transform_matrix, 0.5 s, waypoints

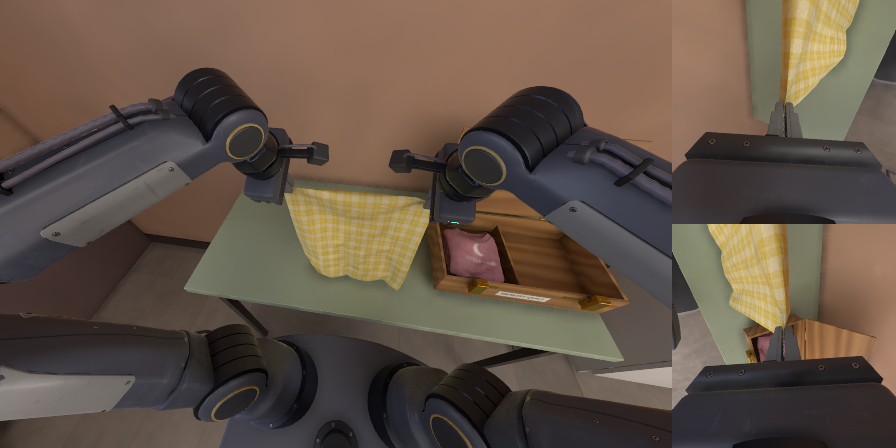R 365 -121 343, 50 0 -87, 87 -1 50, 2. L 367 160 343, 50 0 -87, -87 1 -50, 2. Base. Camera 46 12 651, 61 9 -78, 15 -99 0
right matrix: 0.008 0.868 0.496 0.365 1.000 -0.008 -0.001 -0.121 0.003 0.496 -0.868 0.343; gripper: 0.002
left matrix: -0.009 -0.865 0.501 0.367 -1.000 0.008 -0.004 0.160 0.000 -0.501 -0.865 0.343; gripper: 0.002
base: 0.000 0.000 0.000

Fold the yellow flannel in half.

right matrix: 0.007 0.869 0.494 0.422 1.000 -0.003 -0.009 -0.121 -0.006 0.494 -0.869 0.299; gripper: 0.000
left matrix: -0.010 -0.868 0.497 0.424 -1.000 0.008 -0.006 0.160 0.001 -0.497 -0.868 0.299; gripper: 0.005
